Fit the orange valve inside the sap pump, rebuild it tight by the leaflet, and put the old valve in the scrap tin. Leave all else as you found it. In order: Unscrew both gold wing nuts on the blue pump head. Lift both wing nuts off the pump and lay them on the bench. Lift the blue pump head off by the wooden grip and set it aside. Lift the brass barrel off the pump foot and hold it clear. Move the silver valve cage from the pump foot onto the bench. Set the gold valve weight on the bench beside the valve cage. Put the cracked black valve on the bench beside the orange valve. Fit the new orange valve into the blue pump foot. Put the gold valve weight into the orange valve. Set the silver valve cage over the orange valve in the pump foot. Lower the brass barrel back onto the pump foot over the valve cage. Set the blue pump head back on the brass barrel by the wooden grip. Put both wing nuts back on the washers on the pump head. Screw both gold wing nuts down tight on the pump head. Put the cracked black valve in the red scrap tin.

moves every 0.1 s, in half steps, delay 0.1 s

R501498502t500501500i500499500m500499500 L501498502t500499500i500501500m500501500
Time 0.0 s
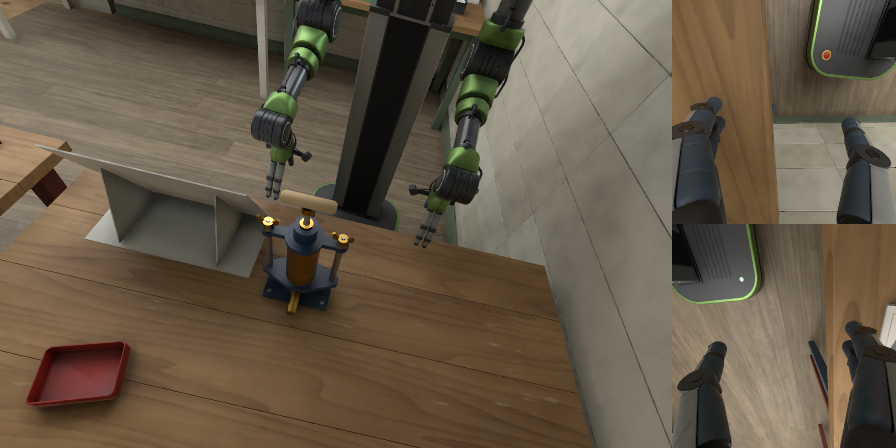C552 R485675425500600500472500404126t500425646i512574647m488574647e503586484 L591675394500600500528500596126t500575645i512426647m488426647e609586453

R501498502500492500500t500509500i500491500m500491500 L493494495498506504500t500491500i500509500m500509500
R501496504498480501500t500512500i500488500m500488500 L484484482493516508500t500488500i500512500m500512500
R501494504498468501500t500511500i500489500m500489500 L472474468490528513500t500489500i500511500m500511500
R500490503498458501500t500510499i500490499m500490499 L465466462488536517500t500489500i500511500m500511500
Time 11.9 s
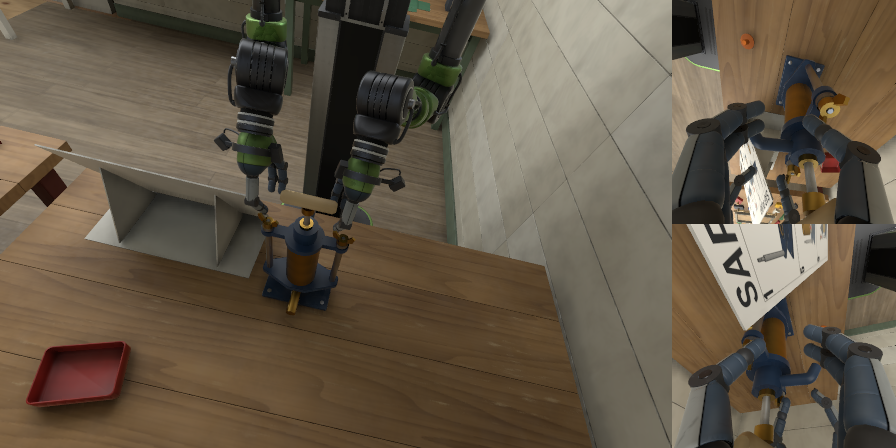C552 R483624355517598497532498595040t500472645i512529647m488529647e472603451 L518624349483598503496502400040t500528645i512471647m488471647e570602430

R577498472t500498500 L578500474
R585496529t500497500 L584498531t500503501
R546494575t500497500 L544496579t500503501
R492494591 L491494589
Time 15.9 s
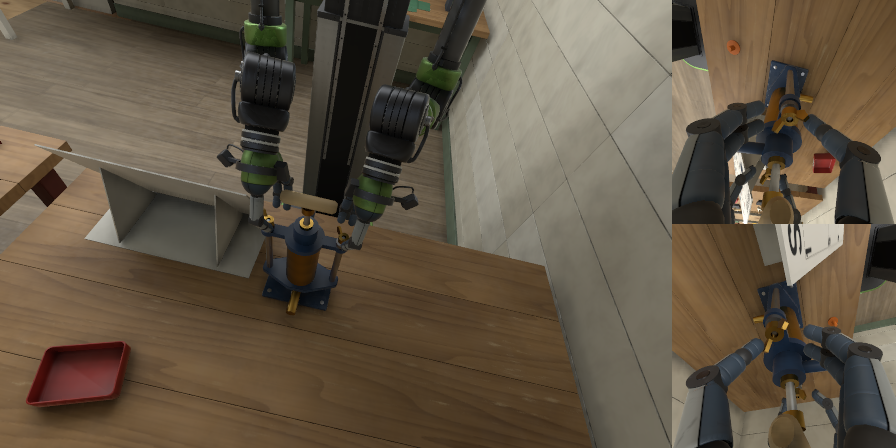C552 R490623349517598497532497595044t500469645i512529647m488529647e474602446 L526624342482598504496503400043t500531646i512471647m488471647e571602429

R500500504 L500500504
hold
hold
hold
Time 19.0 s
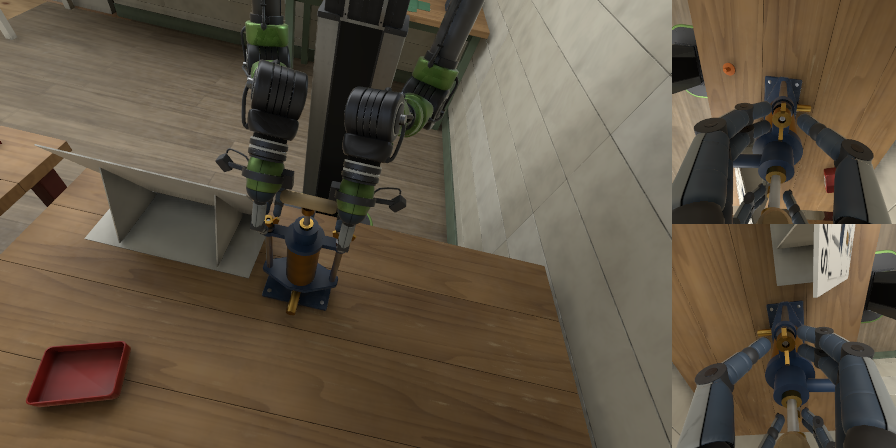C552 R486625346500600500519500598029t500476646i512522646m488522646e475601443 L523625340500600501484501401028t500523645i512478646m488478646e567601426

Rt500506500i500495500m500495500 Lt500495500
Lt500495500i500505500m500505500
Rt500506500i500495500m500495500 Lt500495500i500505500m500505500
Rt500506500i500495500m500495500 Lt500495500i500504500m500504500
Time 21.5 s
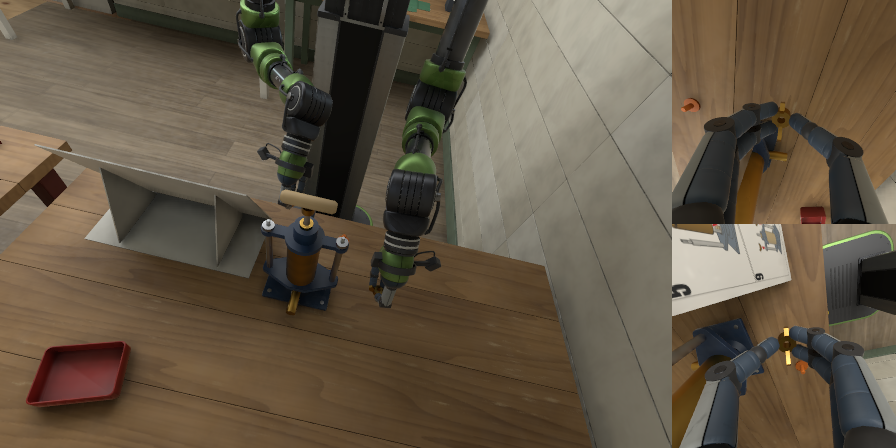C552 R495657385500600500535500594012t500486645i512514646m488515646e463603480 L547656324500600501498501400012t500514645i512485647m488485647e573601424

R510602534 L515608490498492501500
R506588520 L508592495
R503576512 L504578500
R503558505 L502560503
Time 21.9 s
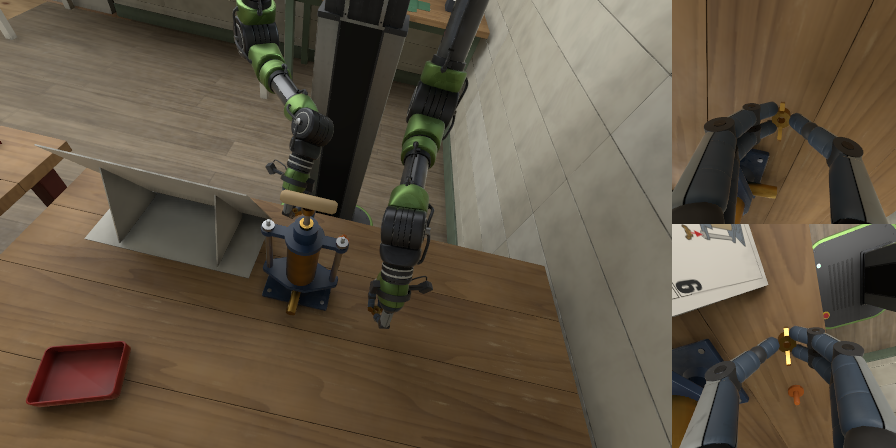C552 R497674390500600500538500593012t500486645i512514646m488515646e462602480 L549674322500600501503501400012t500514645i512485647m488485647e572601421

R501544502 L499542503
R501526502 L499526503
R499514503
hold
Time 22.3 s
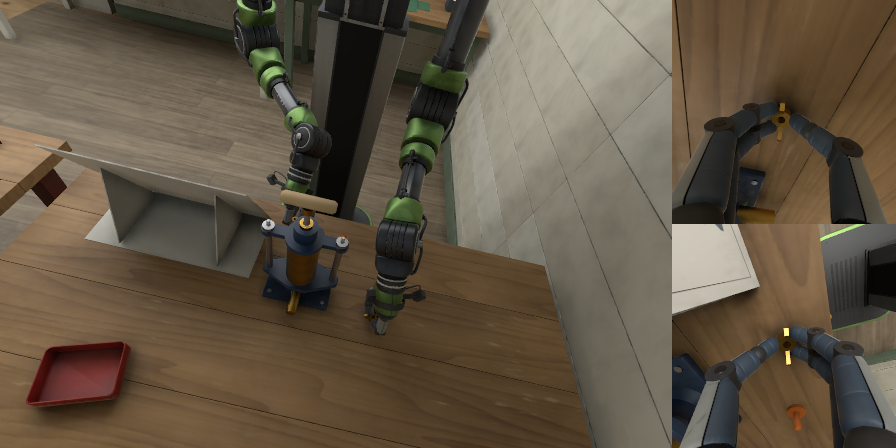C552 R497681391500600500538500593012t500486645i512514646m488515646e462603479 L549681322500600500503500400012t500514645i512485647m488485647e572600419

L501500502
R500500500500502500500
Lt500493497i500508497m500507497
hold
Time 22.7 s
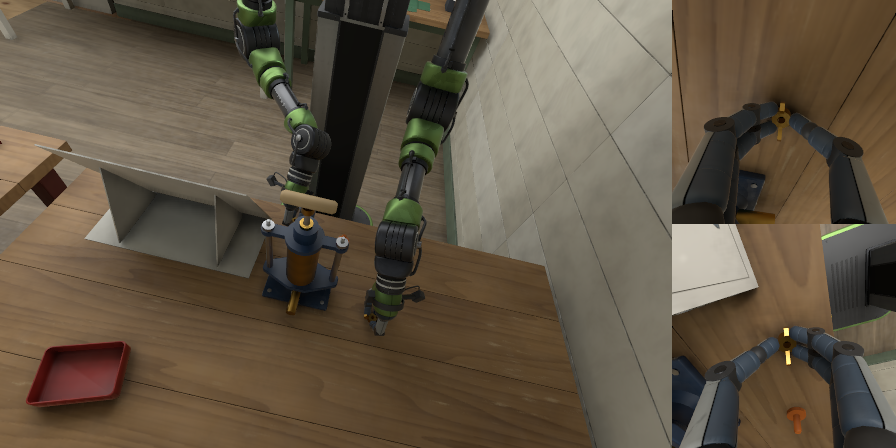C552 R497682391500600500538500592012t500486645i512514646m488515646e462603479 L550682322500600500503500400012t500514645i512485647m488485647e572600419

hold
hold
R499498503
hold
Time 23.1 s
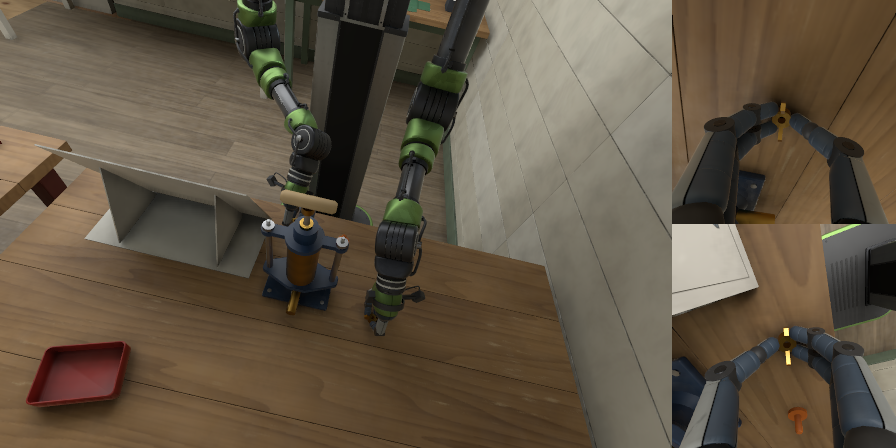C552 R497682391500600500539500592012t500486645i512514646m488515646e463603479 L550682322500600500503500400012t500515645i512485646m488486646e572600419

Rt500504499i500497499m500496499 Lt500496499i500504499m500503499
R501498502t500501500i500499500m500499500 Lt500499500i500501500m500501500
R501496502t500499500i500502500m500502500 L498496501t500502500i500498500m500499500
Rt500497500i500503500m500503500 Lt500503500i500497500m500497500
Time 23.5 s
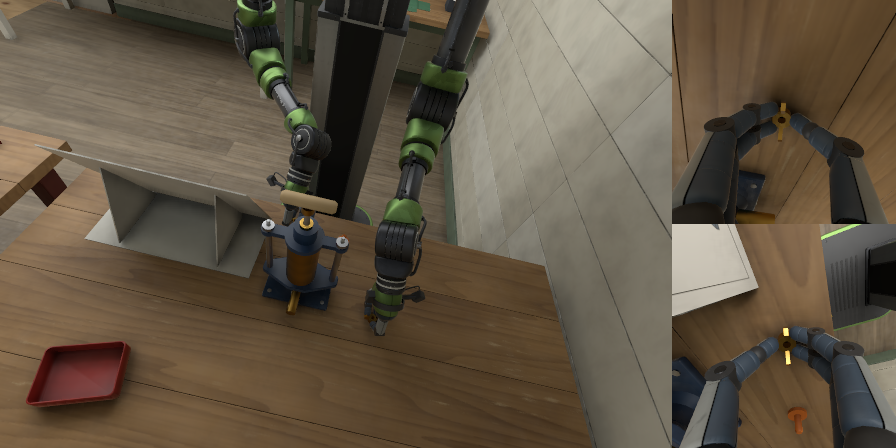C552 R497682391500600500539500592013t500485646i512515646m488516647e463603479 L550682322500600500503500400013t500515646i512485647m488485646e572600419

R501480502t500496500i500504500m500504500 L499478503t500504500i500496500m500496500
R499454503t500491500i500508500m500508500 L499450503t500508500i500492500m500492500
R493422507t500484500i500515500m500515500 L499418510497502499500t500511500i500489500m500489500
R484396515t500477500i500522500m500522500 L497392518496504500500
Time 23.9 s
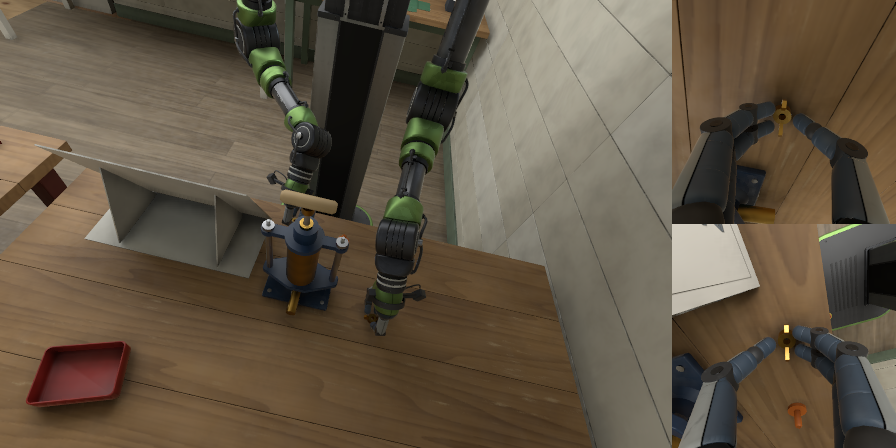C552 R497679391500600500539500592022t500481646i512519647m488520647e462603480 L549679322500600500503500400022t500520646i512481647m488481647e572601420

R473382517t500474500i500526500m500526500 L496376531493506500500
R463376512m500518500 L494368535493506500500
R452378500 L494368539493508500500
R444382486 L492368539491508501500
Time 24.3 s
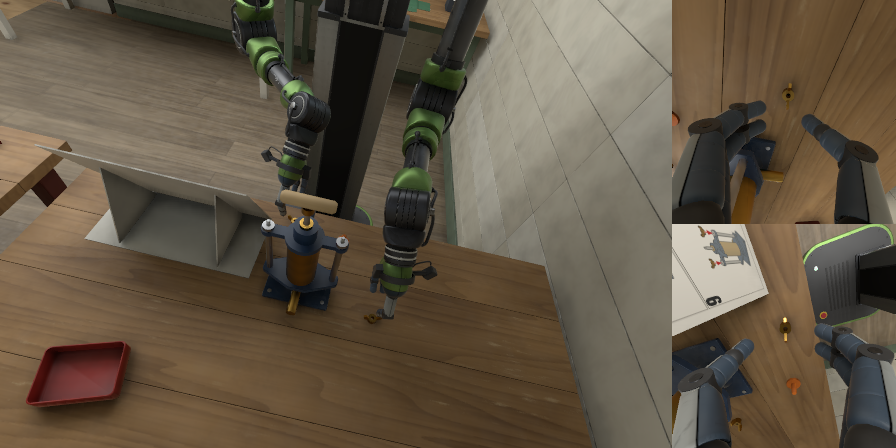C552 R493660393500600500539500592073t500454646i512544647m488545647e460601485 L549659326500600496500496400039t500529646i512472647m488473647e574603429

R436386474 L493368540491508501500
R433388467 L493368540491508501500
R433392467 L494368539493508500500
R433392467 L493368540493508500500
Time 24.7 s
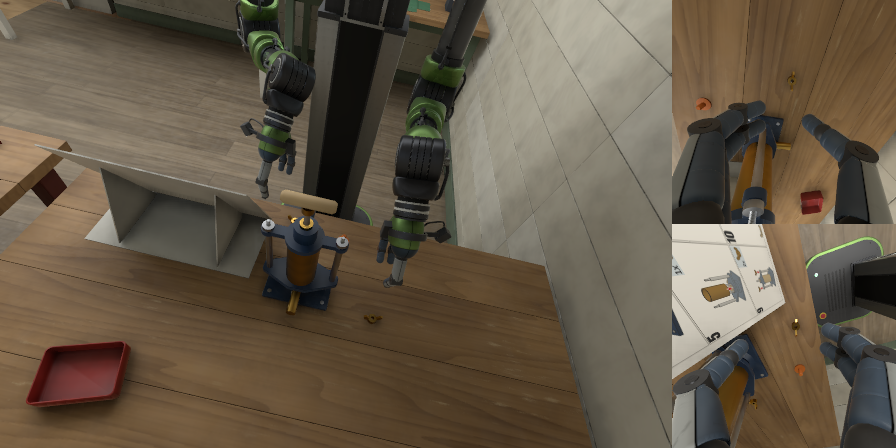C552 R482638388500600500539500592081t500451646i512548647m488548647e466602484 L547634333499599490495490401040t500529646i512472647m488472647e576604435

R436398470 L483372540491508501500
R441406471 L464378540491508501500
R449418476 L437394535491508501500
R455428479 L408416530491508501500
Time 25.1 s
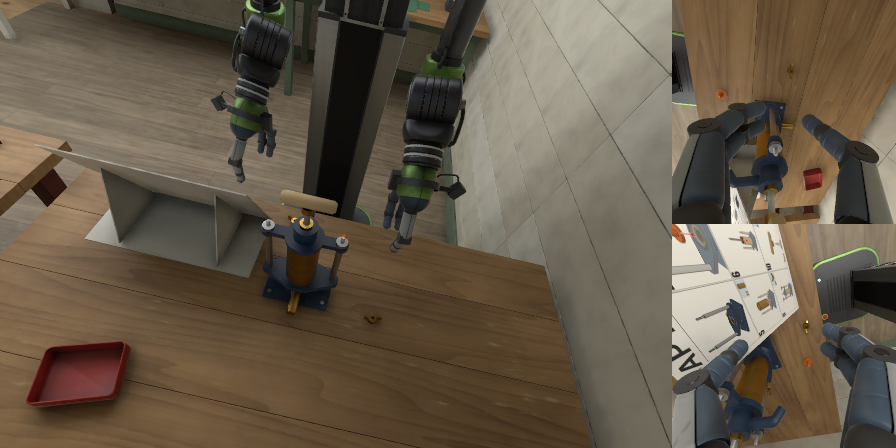C552 R472623383500600500539500592081t500451646i512548647m488548647e469603477 L545615339498599485491485402040t500529646i512472647m488472647e575604435

R467446486 L387438525491508501500
R481468493 L376452522491508501500
L380460520491506501500
R498496501 L389464519492506503500
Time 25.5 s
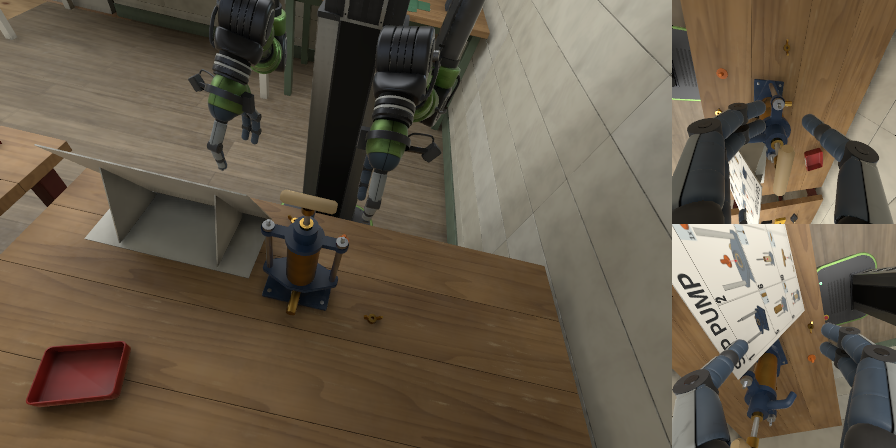C552 R466613380500600500539500592081t500451646i512548647m488548647e471604469 L527603343497598480486479403040t500529646i512472647m488472647e570602430

L403470519494506502500
L418474517494506502500
L441482512
L465488505
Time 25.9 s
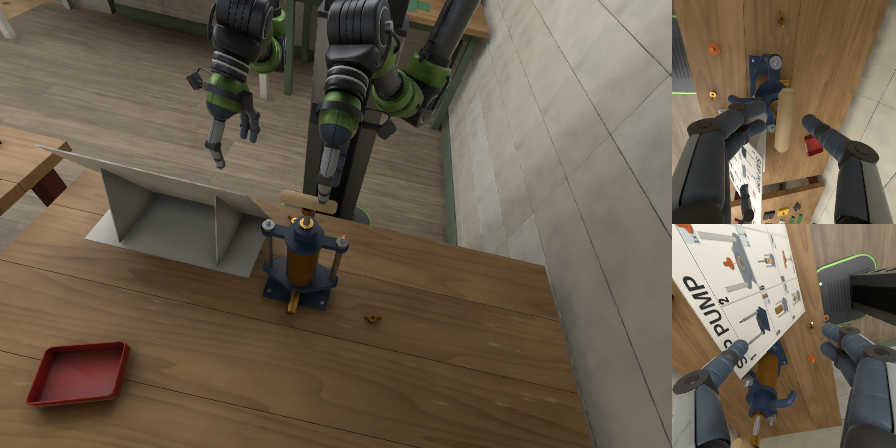C552 R465613380500600500539500592081t500451646i512548647m488548647e471604468 L510597346496597476483475405040t500529646i512472647m488472647e561600426

L486494504
L497496502
hold
hold
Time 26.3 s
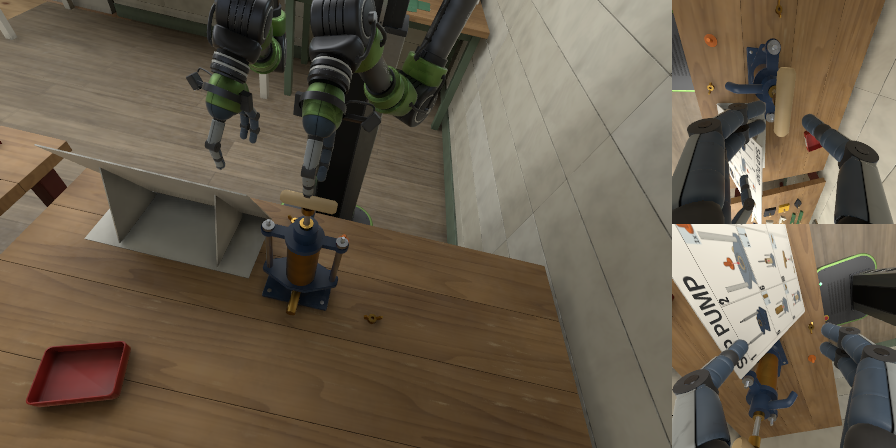C552 R466613380500600500539500592081t500451646i512548647m488548647e471604468 L505596346495597475482474405040t500529646i512472647m488472647e559600425

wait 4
R504500500
hold
hold
hold
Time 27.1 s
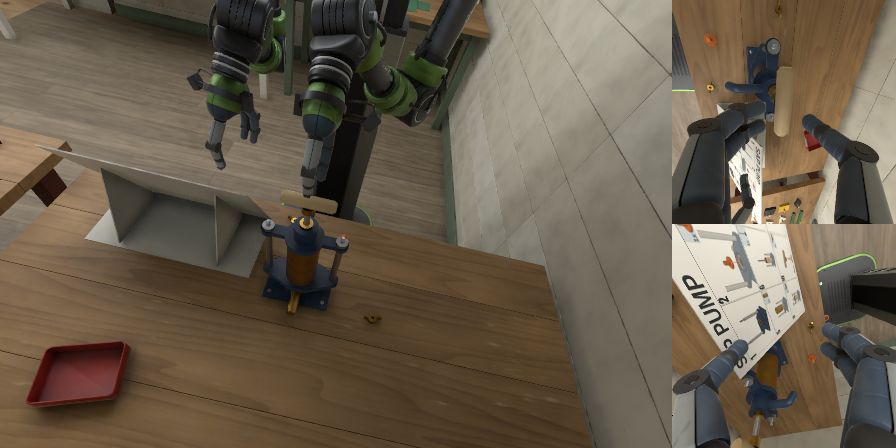C552 R466613380500600500539500592081t500451646i512548647m488548647e471604468 L505596346495597475482474405040t500529646i512472647m488472647e559600425

R501498502
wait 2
L502518496
L502536492
L500548488500498500500
L500546488
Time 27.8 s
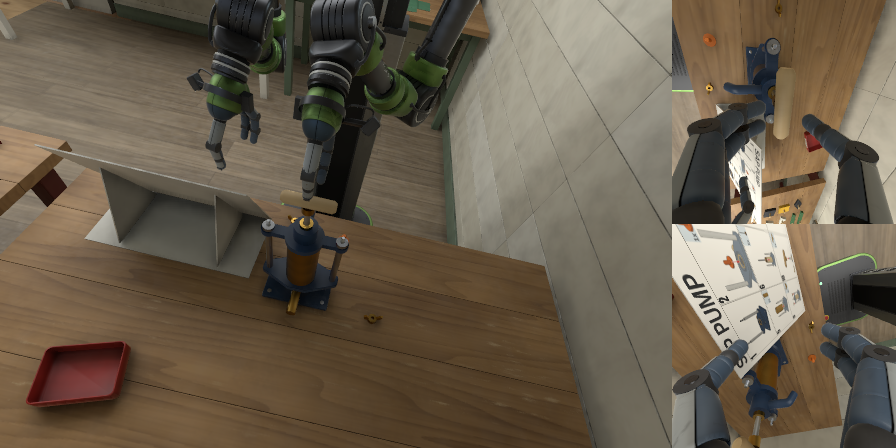C552 R466613380500600500539500592081t500451646i512548647m488548647e471604468 L505599345495597475482474405040t500529646i512472647m488472647e560600426

L499540491
L500532493
L501520497
hold
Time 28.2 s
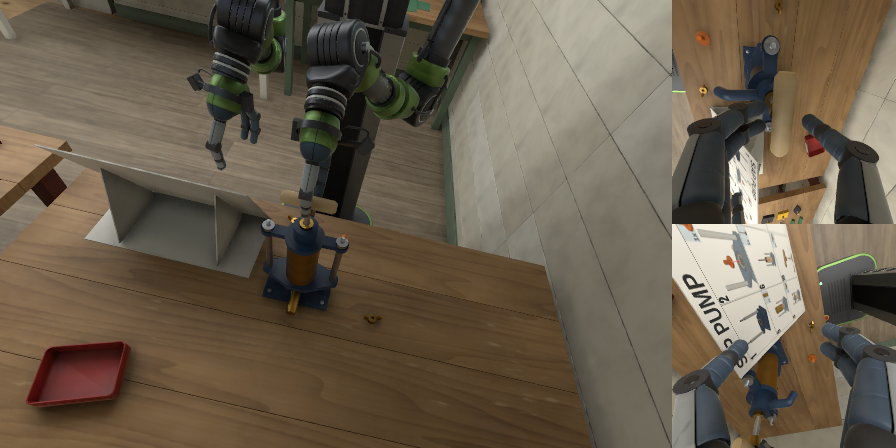C552 R466613380500600500539500592081t500451646i512548647m488548647e471604468 L505606343496597475483475405040t500529646i512472647m488472647e562601427

hold
hold
Lt500496500i500505500m500504500
Lt500495500m500505500
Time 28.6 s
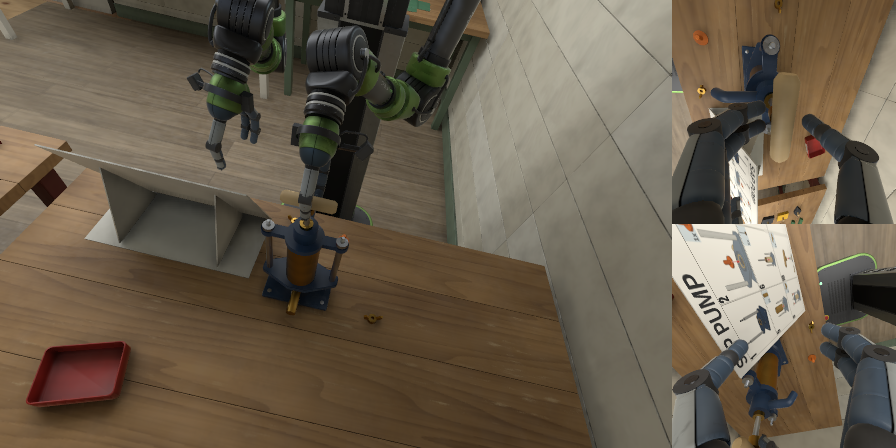C552 R466613380500600500539500592081t500451646i512548647m488548647e471604468 L505607343496597475483474405039t500528646i512472647m488473647e562601428

Lt500495500i500506500
Lt500495500i500506500m500505500
Lt500495500i500506500m500505500
Lt500495500i500506500m500505500
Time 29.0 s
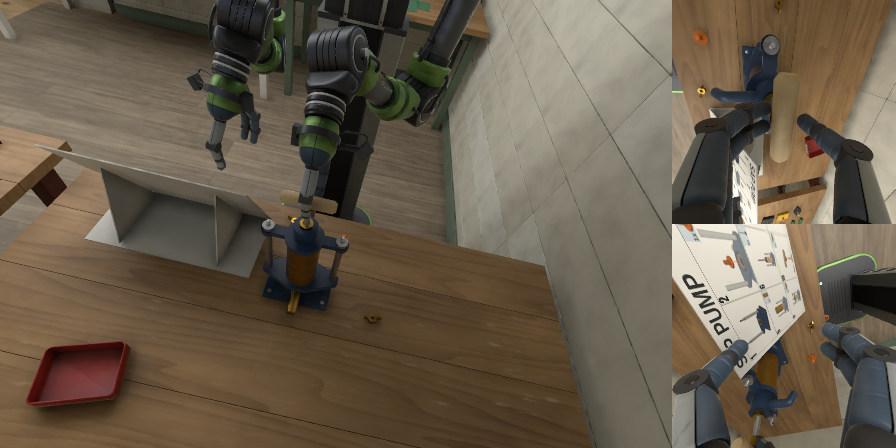C552 R466613380500600500539500592081t500451646i512548647m488548647e471604468 L505607343496597475483474405027t500523646i512479647m488478647e562601428

Lt500495500i500506500m500505500
Lt500495500i500506500m500505500
Lt500497500i500501500m500505500
Lt500495498i500505498m500503499
Lt500485494i500512495m500510496
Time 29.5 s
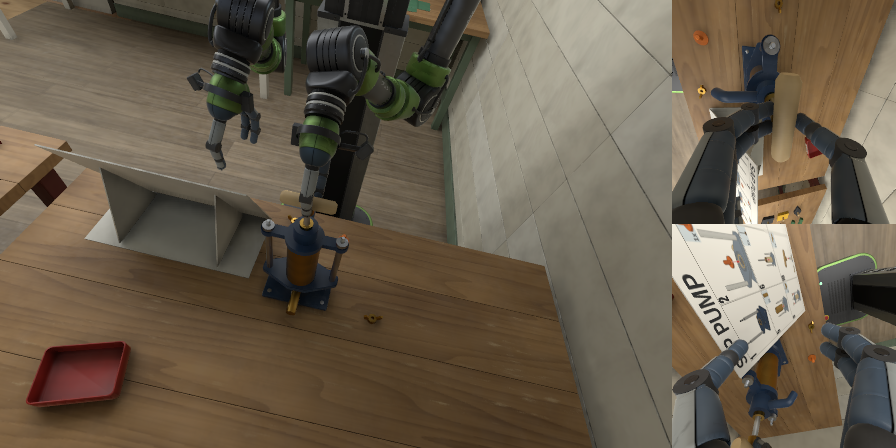C552 R466613380500600500539500592081t500451646i512548647m488548647e471604468 L505607343496597475483474405018t500518646i512483647m488483647e562601428

Lt500477489i500519492m500517493
L501494502t500476488i500521491m500519492
L501470502504500500500t500476488i500521491m500519492
L501444502509502499500
L500422500511502498500
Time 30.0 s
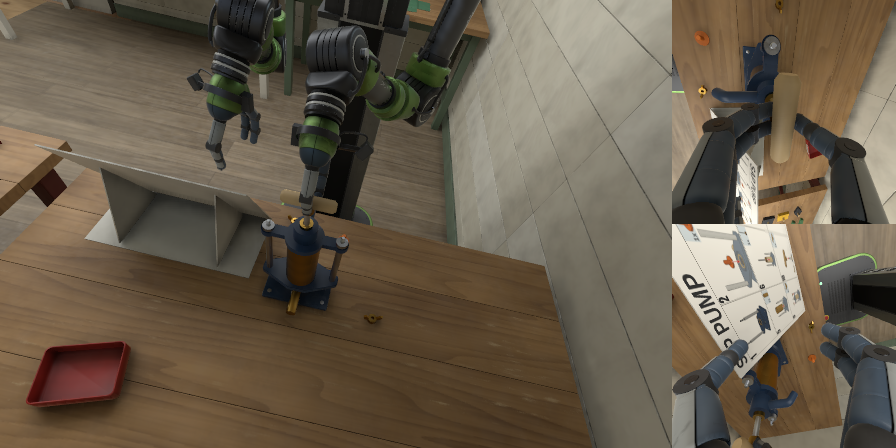C552 R466613380500600500539500592081t500451646i512548647m488548647e471604468 L505605343496597477483476404015t500515645i512484647m488484646e560600425

L499418503512502497500m500520492
L501430502
L501444502506500498500
L502450503
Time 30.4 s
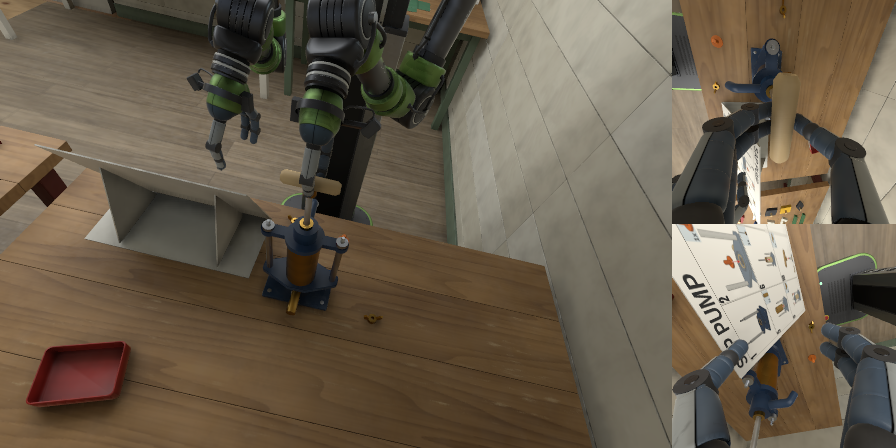C552 R466613379500600500539500592081t500451646i512548647m488548647e471604468 L504593343497598482482482403014t500515644i512484647m488483646e554597418

L503442505
L506424513t500479490i500522491
L512412526
L528424555
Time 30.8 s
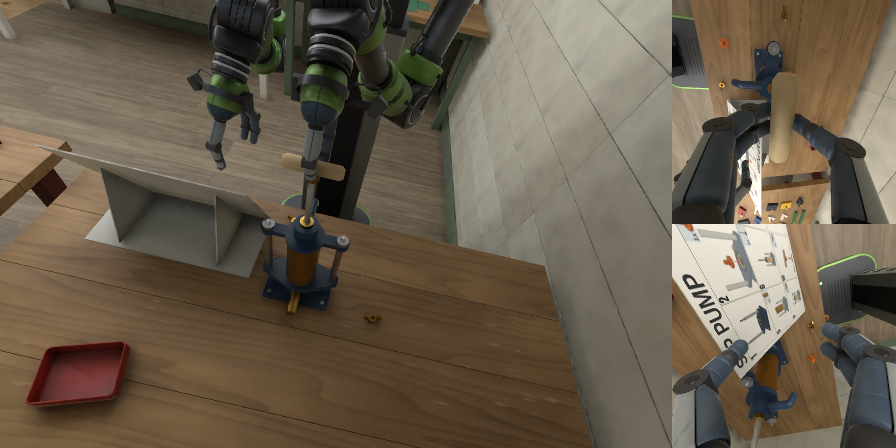C552 R466613379500600500539500592081t500451646i512548647m488548647e471604468 L505584344497599484482483403014t500514644i512483647m488483647e550594414

L548450583500498500500
L577476586500492500500i500523489m500521490
L600488571500484500500
L616496540502476499500
